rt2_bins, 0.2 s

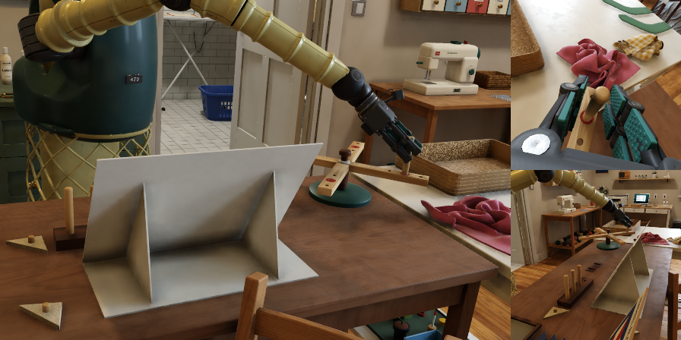R 1026 270 161, 69 35 -63, 46 -89 0, 34. Camera 1692 -1020 567, -64 69 -33, 71 70 8

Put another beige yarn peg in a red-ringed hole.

0 118 123 135 128 128 128 178
